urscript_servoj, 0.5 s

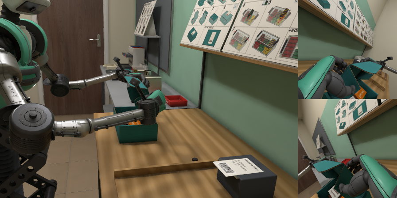R joints 42 50 -40 90 139 -45 -23, 539 -105 177, -21 91 -36, 88 34 32, 45, tips 16 17 125, 21 78 125, 4 77 125, -12 78 121, -28 80 109. L joints 31 26 -9 88 105 -66 -8, 542 104 177, -23 -90 -36, -88 36 -32, 46, tips 15 -17 125, 21 -78 125, 4 -77 125, -12 -78 122, -28 -80 110. Torso joints 217. Base. Camera 312 -1041 459, 24 93 -28, 97 -24 3
servoj([0.7319, 0.8720, -0.6937, 1.5683, 2.4326, -0.7817, -0.3974]) # right
rq_move(135) # right
set_thumb([0.016, 0.017, 0.125]) # right
set_index([0.021, 0.078, 0.125]) # right
set_middle([0.004, 0.077, 0.125]) # right
set_ring([-0.012, 0.078, 0.121]) # right
set_little([-0.028, 0.080, 0.109]) # right
servoj([0.5342, 0.4550, -0.1494, 1.5337, 1.8272, -1.1490, -0.1461]) # left
rq_move(134) # left
set_thumb([0.015, -0.017, 0.125]) # left
set_index([0.021, -0.078, 0.125]) # left
set_middle([0.004, -0.077, 0.125]) # left
set_ring([-0.012, -0.078, 0.122]) # left
set_little([-0.028, -0.080, 0.110]) # left
set_torso([0.217])
set_base([0.000, 0.000, 0.0000])

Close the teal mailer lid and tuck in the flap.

servoj([0.6079, 0.8309, -0.6024, 1.5834, 2.4420, -0.8675, -0.8077]) # right
rq_move(134) # right
set_thumb([0.015, 0.017, 0.124]) # right
set_index([0.021, 0.077, 0.125]) # right
servoj([0.4557, 0.4093, -0.0997, 1.5450, 1.8764, -1.2329, -0.5670]) # left
set_thumb([0.015, -0.016, 0.124]) # left
set_index([0.021, -0.076, 0.125]) # left
set_little([-0.028, -0.080, 0.109]) # left
set_torso([0.218])
set_base([0.000, 0.000, -0.0001])
